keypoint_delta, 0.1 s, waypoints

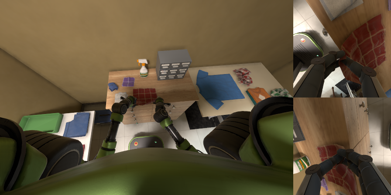R 99 779 358, 2 87 50, -3 50 -87, 0, tips 0 -7 144, 12 -2 144, -12 1 146. L -105 779 341, 15 95 27, 47 -31 82, 0, tips 0 5 145, 12 -2 147, -12 -4 147. Base. Camera 1015, 0 89 46, 100 0 0

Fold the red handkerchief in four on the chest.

R500475531498514476498510474t500517490i500490494m500483492 L499481519497502494497501494t500478487i500517491m500517491 B500500500
